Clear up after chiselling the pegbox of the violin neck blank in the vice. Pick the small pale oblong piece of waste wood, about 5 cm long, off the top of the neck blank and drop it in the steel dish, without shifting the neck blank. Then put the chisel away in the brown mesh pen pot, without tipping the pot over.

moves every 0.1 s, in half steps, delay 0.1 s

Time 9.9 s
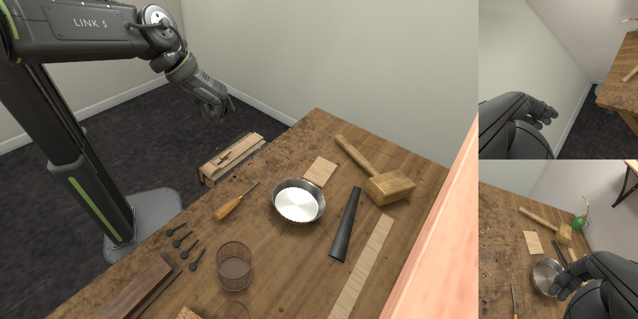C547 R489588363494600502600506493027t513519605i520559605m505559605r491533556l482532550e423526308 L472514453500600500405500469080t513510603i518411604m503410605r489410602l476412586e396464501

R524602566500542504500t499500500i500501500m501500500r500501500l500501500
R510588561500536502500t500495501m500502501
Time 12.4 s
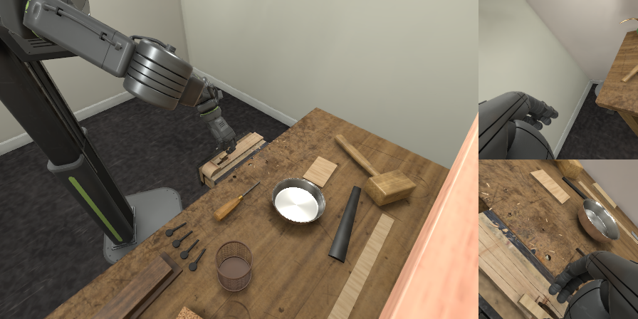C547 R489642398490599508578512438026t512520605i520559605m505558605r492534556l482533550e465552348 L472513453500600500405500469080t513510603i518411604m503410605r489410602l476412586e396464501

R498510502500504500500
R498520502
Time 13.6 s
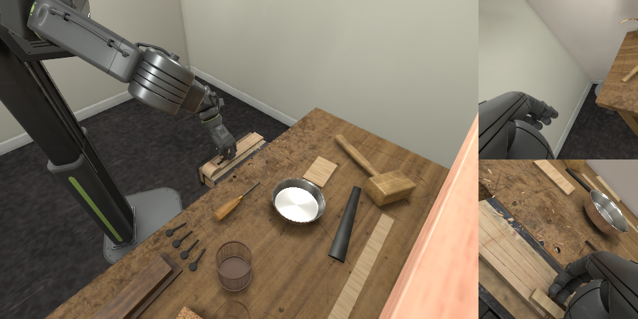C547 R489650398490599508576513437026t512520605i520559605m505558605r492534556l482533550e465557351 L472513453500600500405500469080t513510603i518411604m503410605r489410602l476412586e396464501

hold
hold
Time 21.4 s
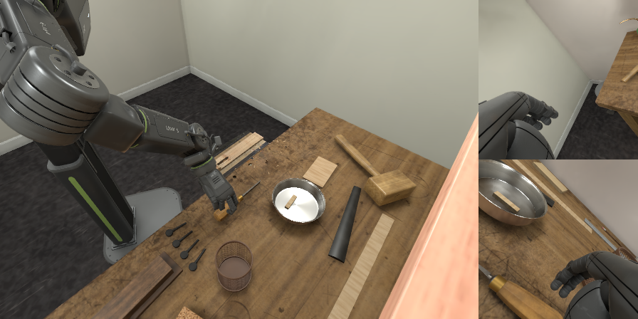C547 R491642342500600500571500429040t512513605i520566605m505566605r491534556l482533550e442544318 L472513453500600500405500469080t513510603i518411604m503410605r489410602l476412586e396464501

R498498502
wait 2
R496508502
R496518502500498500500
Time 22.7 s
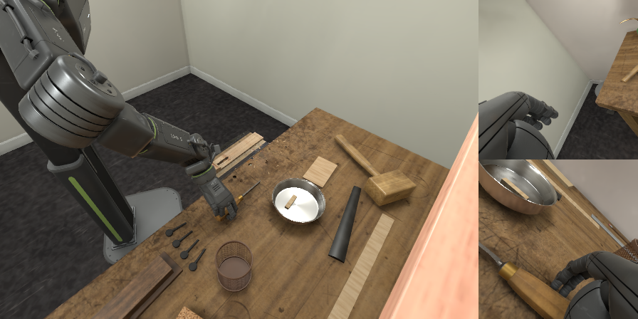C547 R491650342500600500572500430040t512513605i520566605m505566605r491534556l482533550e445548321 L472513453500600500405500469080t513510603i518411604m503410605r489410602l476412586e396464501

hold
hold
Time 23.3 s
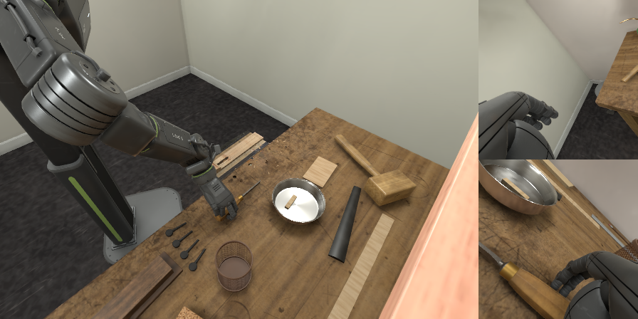C547 R491650343500600500572500430038t513514605i520565605m505565605r491534556l482533550e446547322 L472513453500600500405500469080t513510603i518411604m503410605r489410602l476412586e396464501

Ri500495500m500496500
Rt500505500i500495500m500496500
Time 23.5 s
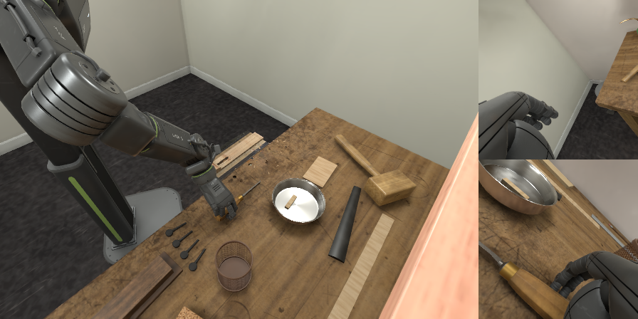C547 R491650342500600500572500430031t513518605i520561605m505562605r491534556l482533550e446547322 L472513453500600500405500469080t513510603i518411604m503410605r489410602l476412586e396464501

Rt500504500i500495500m500496500
Rt500504500i500495500m500496500
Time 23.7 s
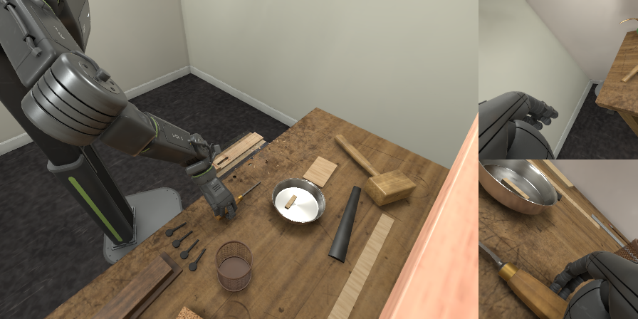C547 R491650342500600500572500430026t513520605i520559605m505560605r491534556l482533550e446547322 L472513453500600500405500469080t513510603i518411604m503410605r489410602l476412586e396464501

Rt500500499i500500499m500496500
Rt501507498i499497499m500498499
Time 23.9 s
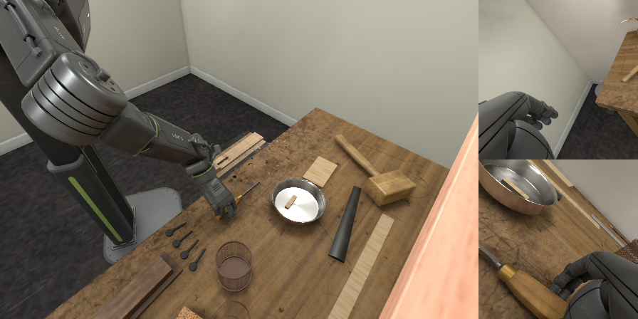C547 R491650343500600500572500430026t512519605i520558605m505558605r491534556l482533550e446547322 L472513453500600500405500469080t513510603i518411604m503410605r489410602l476412586e396464501

Rt502520494i499491497m500493497r500500498l500500498
Rt503531489i498485496m499488495l501500498
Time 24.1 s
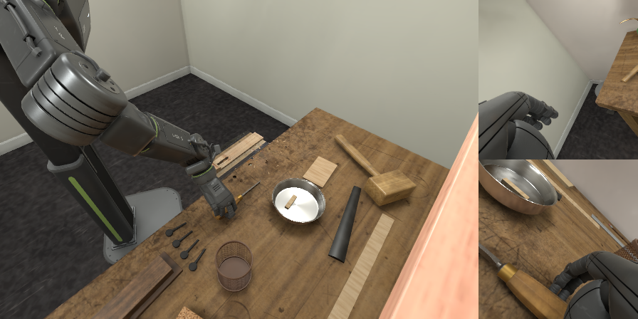C547 R491650342500600500572500430024t513521604i520557605m505558605r491534555l482533550e446547322 L472513453500600500405500469080t513510603i518411604m503410605r489410602l476412586e396464501

Rt503532487i498484495m499486494r500500497
Ri498483495l501501498
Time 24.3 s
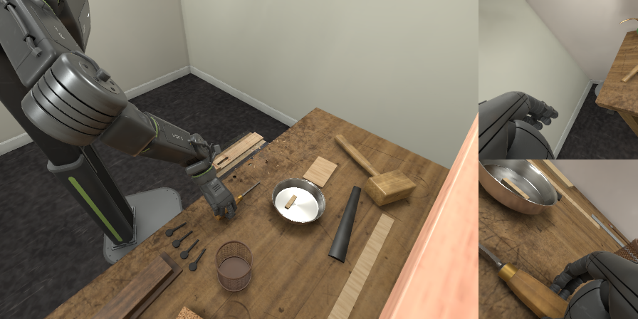C547 R491651342500600500572500430022t512523604i520557605m505558605r491533553l482533548e446547322 L472513453500600500405500469080t513510603i518411604m503410605r489410602l476412586e396464501

Rm500485494r500500498
Rt504530487r500500498l500500498
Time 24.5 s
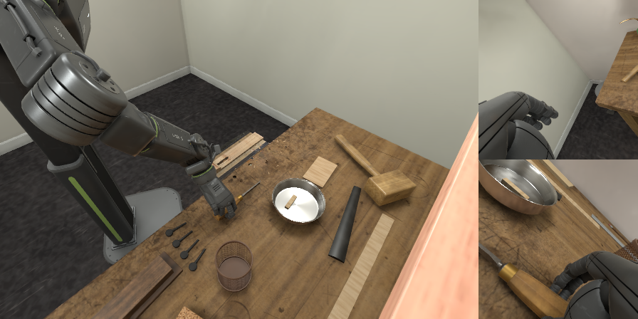C547 R491650343500600500572500430022t512523604i520557605m505558605r491534552l482534547e446547322 L472513453500600500405500469080t513510603i518411604m503410605r489410602l476412586e396464501

Rr500500498l500500498
hold
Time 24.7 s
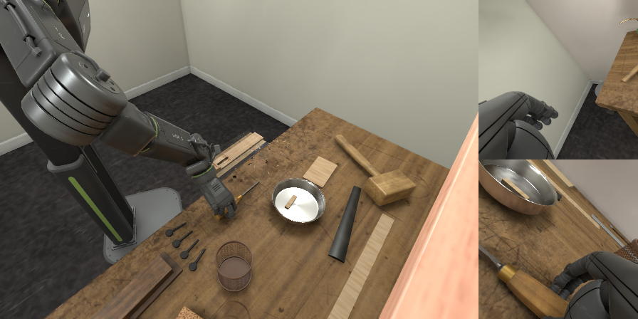C547 R491650342500600500572500430022t512523604i520557605m505558605r492533550l482534545e446547322 L472513453500600500405500469080t513510603i518411604m503410605r489410602l476412586e396464501

Rr500500498l500500498
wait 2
Rr500501498l500501499e494506497
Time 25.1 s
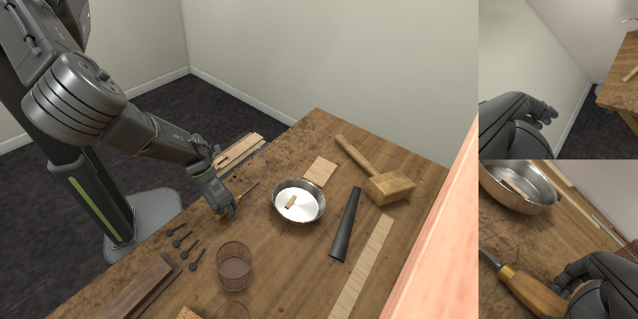C547 R491650342500600500572500430022t512523604i520557605m505558605r492533549l482533544e446547322 L472513453500600500405500469080t513510603i518411604m503410605r489410602l476412586e397464501

Re481518490
Re472522485
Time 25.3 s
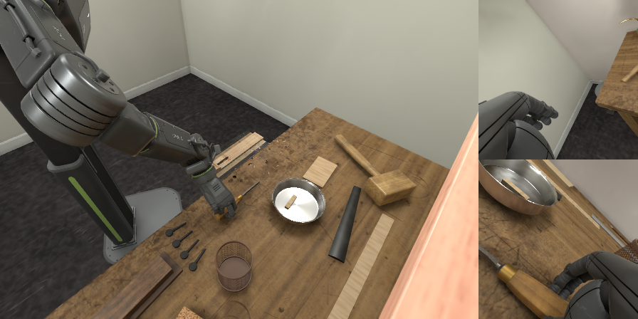C547 R491650343500600500572500430022t512523604i520557605m505558605r492534548l482534543e444548321 L472513453500600500405500469080t513510603i518411604m503410605r489410602l476412586e397464501

Re468528486
Re468530488
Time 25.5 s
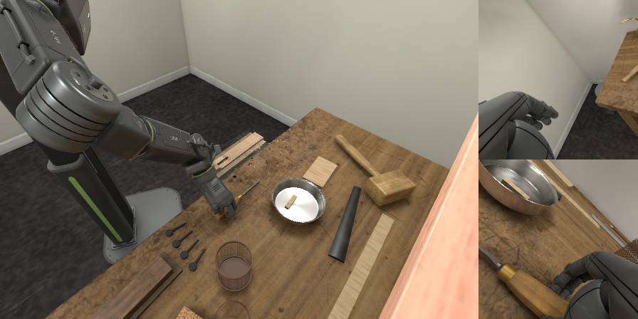C547 R491650343500600500572500430022t512523604i520557605m506558605r492534548l482534543e442551320 L472513453500600500405500469080t513510603i518411604m503410605r489410602l476412586e396464501

Re466530488
Re467530490
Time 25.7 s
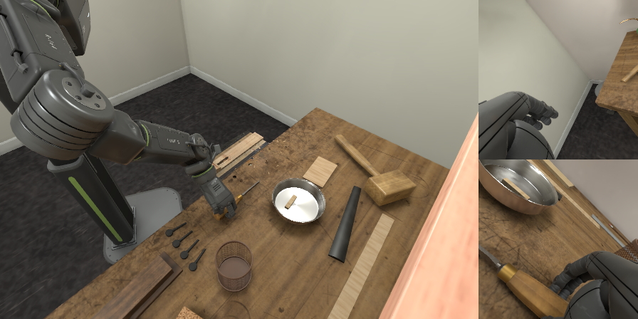C547 R491650343500600500572500430022t512523604i520557605m506558605r492534548l482534543e439553318 L472513453500600500405500469080t513510603i518411604m503410605r489410602l476412586e396464501

Re467528490
Re465532492
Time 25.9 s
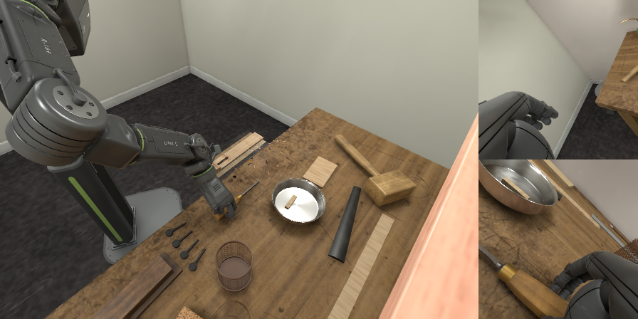C547 R491650343500600500572500430022t512523604i520557605m506558605r492534548l482534543e436555318 L472513453500600500405500469080t513510603i518411604m503410605r489410602l476412586e397463501

Re463536495
Re461538497
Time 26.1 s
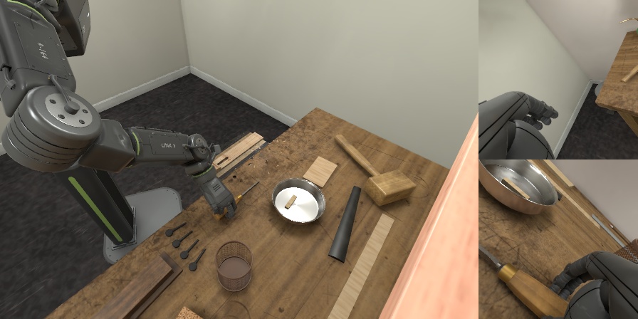C547 R491650343500600500572500430022t512523604i520557605m506558605r492534548l482534543e433558317 L472513453500600500405500469080t513510603i518411604m503410605r489410602l476412586e397463501

Re460542499
Re456546501
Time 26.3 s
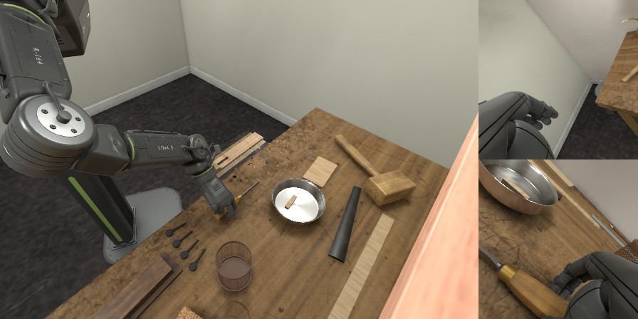C547 R491650343500600500572500431022t512523604i520557605m506558605r492534548l482534543e430561317 L472513453500600500405500469080t513510603i518411604m503410605r489410602l476412586e397463501

R498498502e450552504
Re445558511
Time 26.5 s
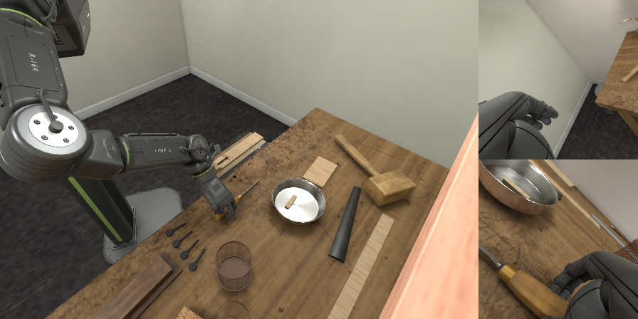C547 R491650343500600500572500431022t512523604i520557605m506558605r492534548l482534543e426565317 L472513453500600500405500469080t513510603i518411604m503410605r489410602l476412586e397464501

Re438566518
Re433574526
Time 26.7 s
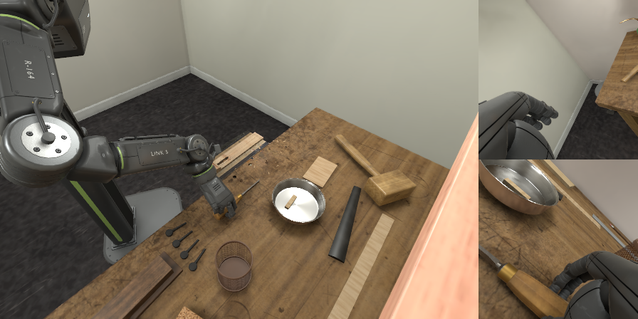C547 R491650343500600500572500431022t512523604i520557605m506558605r492534548l482534543e421570318 L472513453500600500405500469080t513510603i518411604m503410605r489410602l476412586e397463501

R498498498e428582539
R495490493e438566536
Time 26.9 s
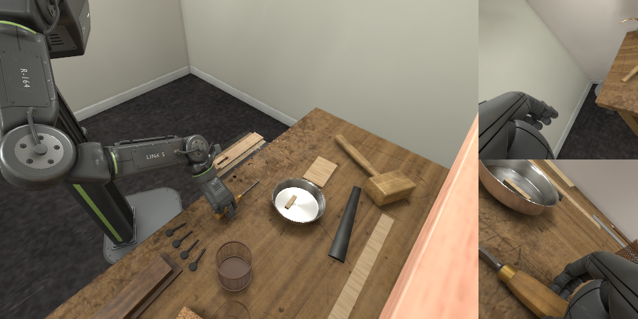C547 R491650343500600501572500431022t512523604i520557605m506558605r492534548l482534543e415577320 L472513453500600500405500469080t513510603i518411604m503410605r489410602l476412586e397464501

R494480487496502499500
R491462479489500495500
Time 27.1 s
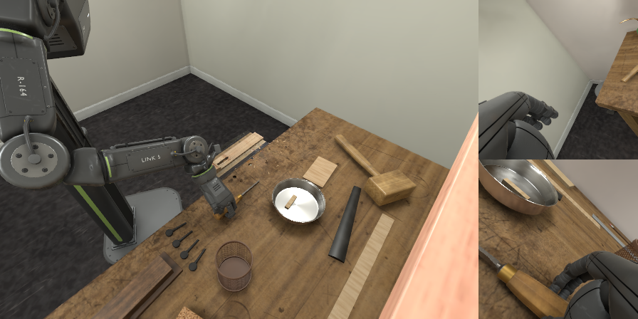C547 R490649342500600500572500430022t512523604i520557605m506558605r492534548l482534543e410581323 L472513453500600500405500469080t513510603i518411604m503410605r489410602l476412586e397463501

R491444475479496491500
R488430469469496490500
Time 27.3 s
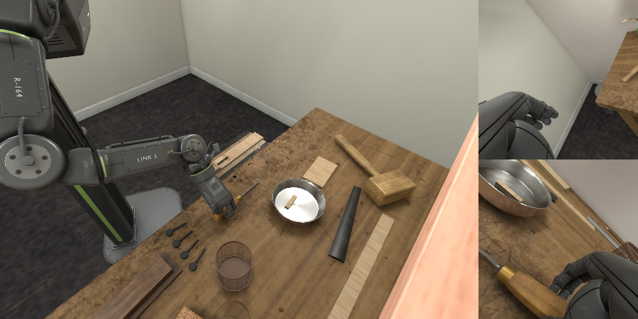C547 R490645340502600495572496431022t512523604i520557605m506558605r492534548l482534543e409579321 L472513453500600500405500469080t513510603i518411604m503410605r489410602l476412586e397463501

R490424469465494490500
R493422473463494491500e447544529
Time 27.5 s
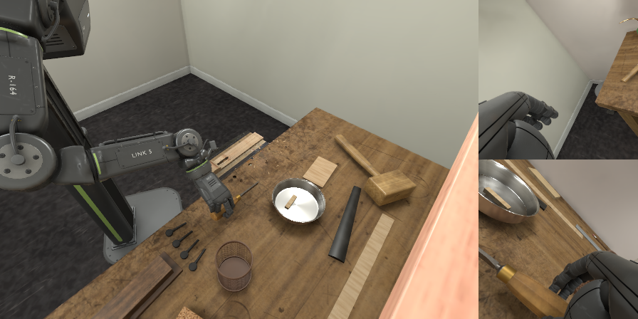C547 R489639336505599485573486433022t512523604i520557605m506558605r492534548l482534543e408576319 L472513453500600500405500469080t513510603i518411604m503410605r489410602l476412586e397463501

R492416467461496497500e408618604
R484410456458498503500e402648655
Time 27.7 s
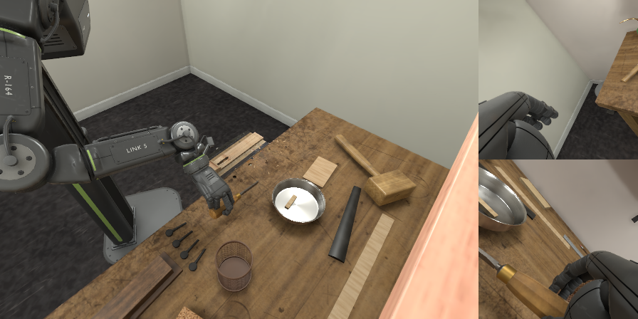C547 R490632334508597476574478437022t512523604i520557605m506558605r492534548l482534543e402584324 L472514453499600500405499469080t513510603i518411604m503410605r489410602l476412586e397464501

R481404444455500514500e443630672
R483404442456500522500e492598666
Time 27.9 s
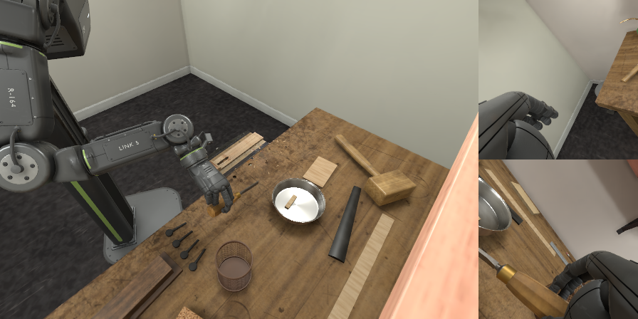C547 R489624329506593464575472440022t512523604i520557605m506558605r492534548l482534543e395595338 L472513453500600500405500469080t513510603i518411604m503410605r489410602l476412586e397464501

R493408442461500529500e537574655
R503412443466498534500e572550638
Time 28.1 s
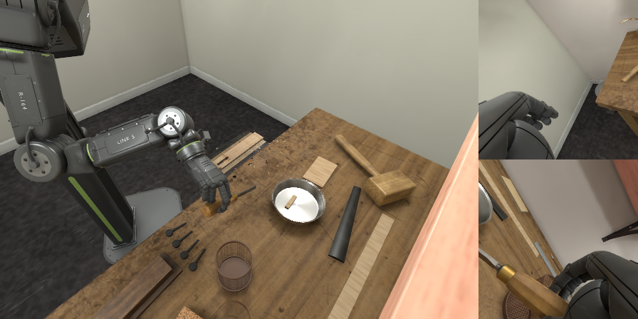C547 R487616324499589454577471443022t512523604i520557605m506558605r492534548l482534543e397602351 L472513453500600500405500469080t513510603i518411604m503410605r489410602l476412586e397464501

R511418444471498540500e597530615
R515424444473496542500e608510589
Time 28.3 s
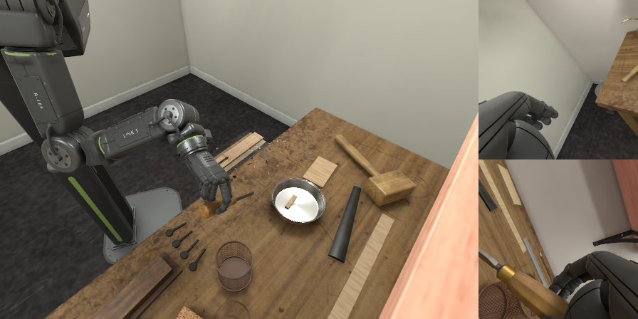C547 R488609319490584446580475446022t512523604i520557605m506558605r492534548l482534543e404605361 L472514453499600500405500469080t513510603i518411604m503410605r489410602l476412586e397464501

R519428441477494541500e610496559
R521428439477492541500e605484535
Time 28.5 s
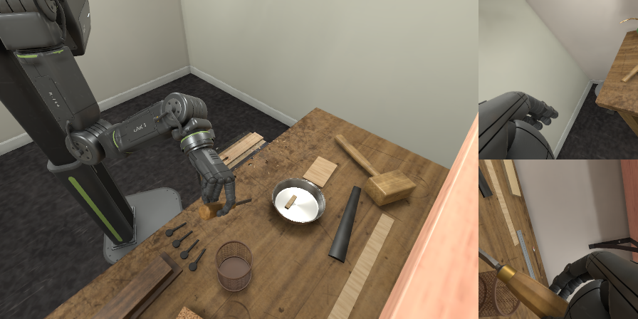C547 R489603313481578440584481449022t512523604i520557605m506558605r492534548l482534543e413606367 L472514453500600500405500469080t513510603i518411604m503410605r489410602l476412586e397464501

R524430431477490541500e601474518
R523432423475490539500e594468511
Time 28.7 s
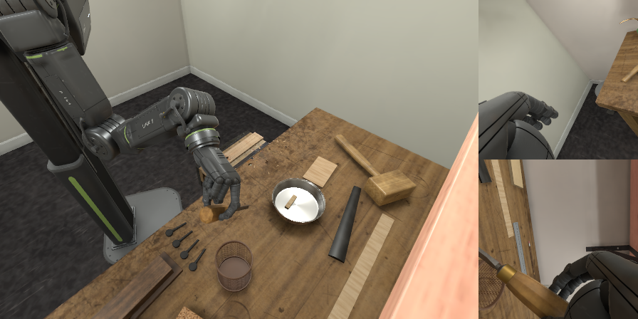C547 R491597307473571435587488452022t512523604i520557605m506558605r492534548l482534543e421604368 L472513453500600500405500469080t513510603i518411604m503410605r489410602l476412586e397464501

R517444409474490535500t505530487r500501499l500501499e581468506
R508456400476490531500e567472502
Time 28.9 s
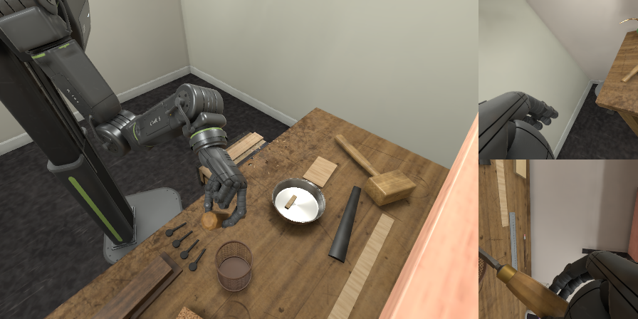C547 R493592300468563429589495455022t513523604i520557605m506558605r492535547l482535543e428601369 L472513453500600500405500469080t513510603i518411604m503410605r489410602l476412586e397463501

R499474409481490523500e546478500
R493486428486492514500e525486493
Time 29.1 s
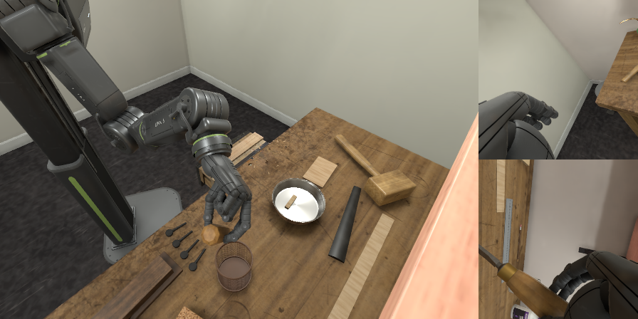C547 R493589291465556425590499457022t513523604i520557605m506558605r492535547l481535542e433599369 L472514453500600500405500469080t513510603i518411604m503410605r489410602l476412586e397464501

R495494456
hold
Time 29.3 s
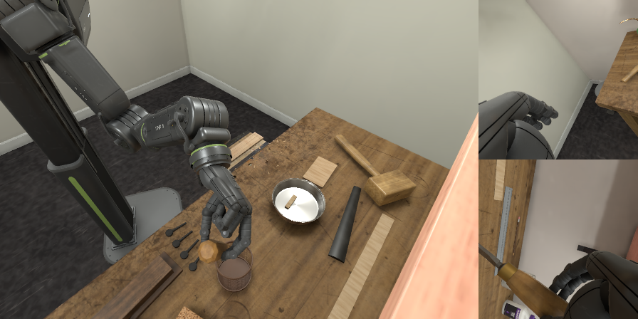C547 R492588286464553423591501459022t514523604i520557605m506558605r492535547l481535542e434598368 L472513453500600500405500469080t513510603i518411604m503410605r489410602l476412586e396463501

hold
hold
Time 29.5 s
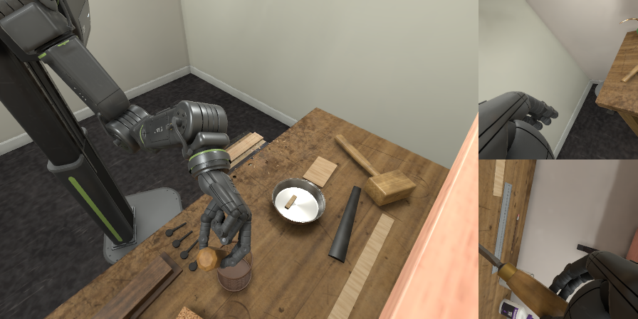C547 R492588285465552422591500459022t514523604i520557605m506558605r492535547l481535542e434598367 L472513453500600500405500469080t513510603i518411604m503410605r489410602l476412586e396464501

R498498502
hold
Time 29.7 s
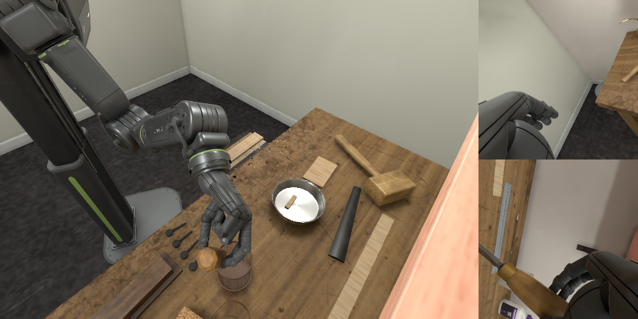C547 R492588285465552422591500459022t514523604i520557605m506558605r492535547l481535542e434598367 L472513453500600500405500469080t513510603i518411604m503410605r489410602l476412586e397464501

R496506502
R499520506
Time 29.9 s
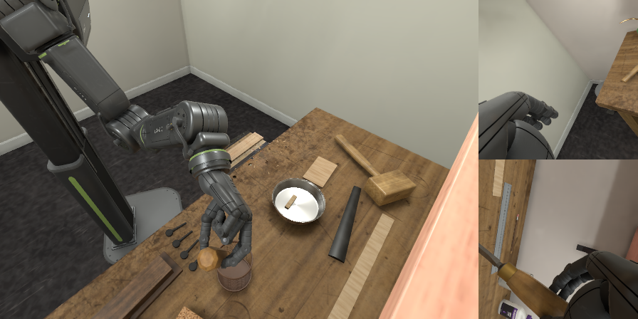C547 R492589285465552422591500459022t514523604i520557605m506558605r492535547l481535542e434598368 L472513453500600500405500469080t513510603i518411604m503410605r489410602l476412586e397464501

R501540510
R506562515500498502500
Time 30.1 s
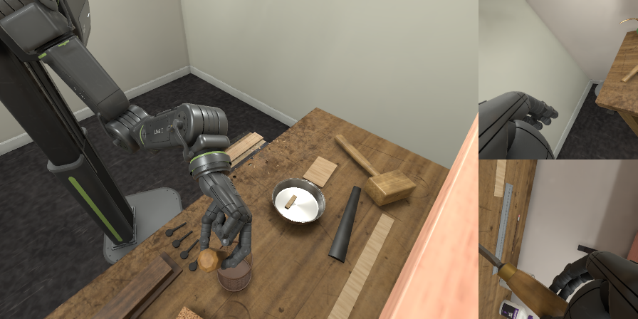C547 R493591286465552422591500459022t514523604i520557605m506558605r492535547l481535542e433599368 L472513453500600500405500469080t513510603i518411604m503410605r489410602l476412586e397464501

R508582519e464516498
R508592519e451518482
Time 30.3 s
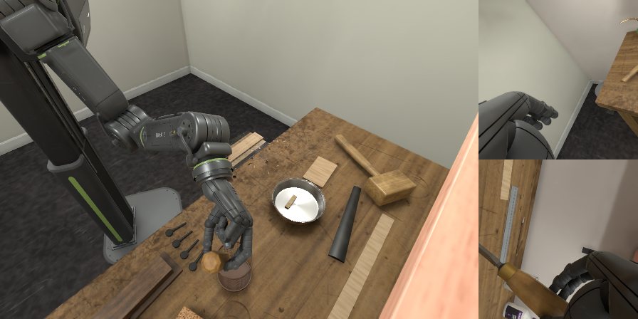C547 R494598287465552422591501460022t514523604i520557605m506558605r492535547l481535542e431600369 L472513453500600500405500469080t513510603i518411604m503410605r489410602l476412586e397463501

R504592518e450516474
R502582516500500500500e464512486
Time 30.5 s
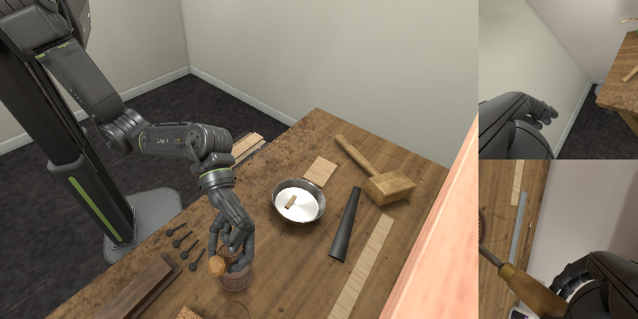C547 R495606289465552422591501460022t514523604i520557605m506558605r492535547l481535542e426602367 L472514453500600500405500469080t513510603i518411604m503410605r489410602l476412586e397463501

R500566514e477508495
R499548512e485504496
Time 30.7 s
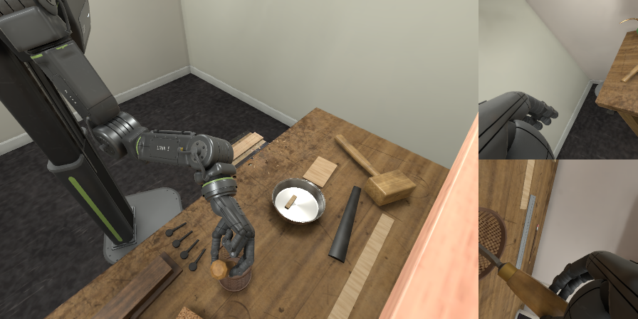C547 R495612290465552422591501459022t514523604i520557605m506558605r492535547l481535542e424603366 L472513453500600500405500469080t513510603i518411604m503410605r489410602l476412586e397464501

R499530510t502530487r500501500e489502493
hold
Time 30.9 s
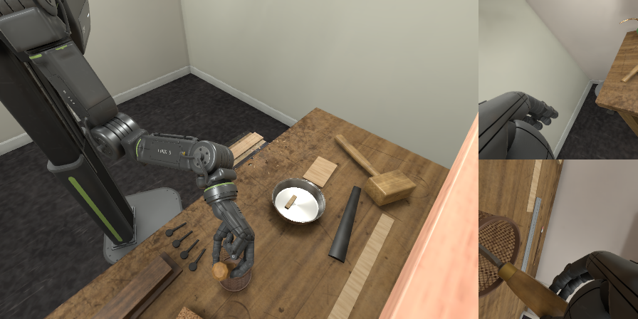C547 R495616291465552422591501460022t513523604i520557605m506558605r492535547l481535542e423603366 L472513453500600500405500469080t513510603i518411604m503410605r489410602l476412586e397464501

hold
R498500500
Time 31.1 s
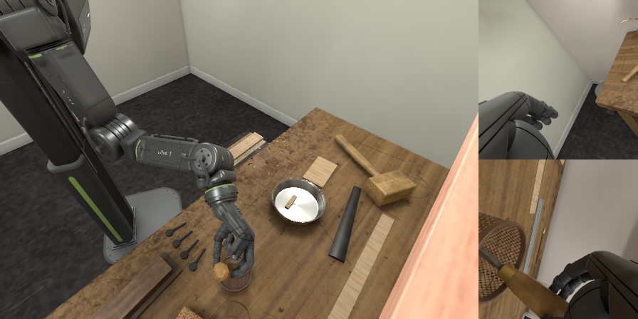C547 R495617291465552422591501460022t513523604i520557605m506558605r492536547l481535542e422603366 L472513453500600500405500469080t513510603i518411604m503410605r489410602l476412586e397464501

hold
hold
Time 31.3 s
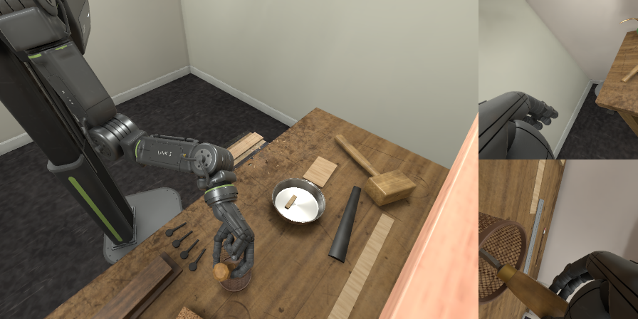C547 R495617291465552422591501460022t513523604i520557605m506558605r492536547l481535542e422603365 L472513453500600500405500469080t513510603i518411604m503410605r489410602l476412586e397463501

Rt503524491i498486496m499488495
Rt501510498i499495499m500495499
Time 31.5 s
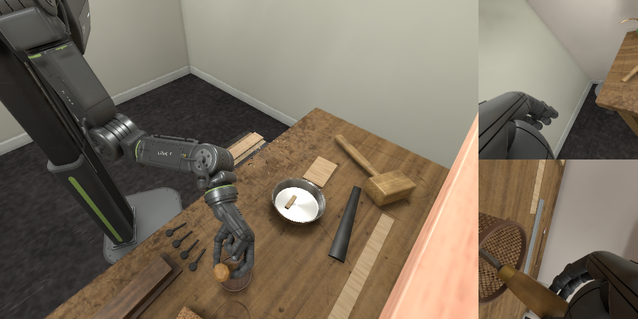C547 R495617291465552422591501460022t513523604i520557605m505558605r492536547l481535542e422603365 L472513453500600500405500469080t513510603i518411604m503410605r489410602l476412586e397463501

Rt500499500i500501500m500501500
Ri500501500
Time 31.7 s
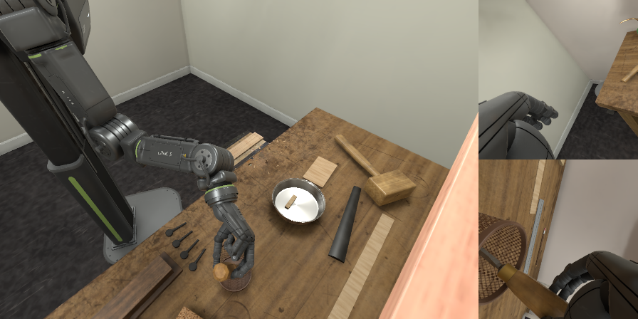C547 R495617291465552422591501460025t513521605i520558606m506558605r492536547l481535542e422603365 L472513453500600500405500469080t513510603i518411604m503410605r489410602l476412586e397464501

Rt500499500i500502500m500502500
Rt500499500i500502500m500502500
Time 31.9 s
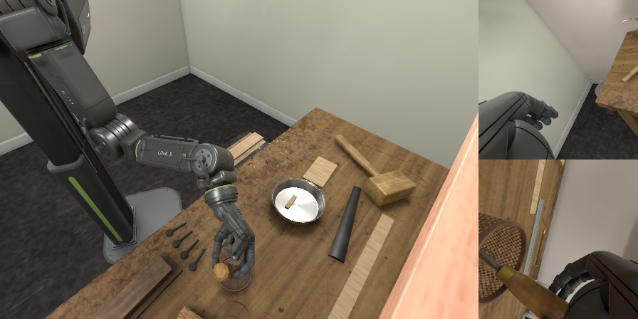C547 R495617291465552422591501460027t513520605i520559606m506560605r492536547l481535542e422603365 L472513453500600500405500469080t513510603i518411604m503410605r489410602l476412586e397463501

Rt500495500i500505500m500505500r500500501l500500501
Rt500488500i500509500m500510500r500499504l500499503
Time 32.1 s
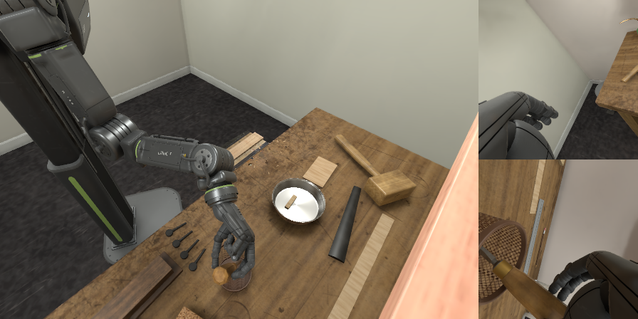C547 R495617291465552422591501460030t513519605i520561606m506562605r492536547l481535543e422603365 L472513453500600500405500469080t513510603i518411604m503410605r489410602l476412586e397463501

Rt500485500i500514500m500515500r500499503l501498505
Rt500487500i500512500m500513500r500498505l500499503
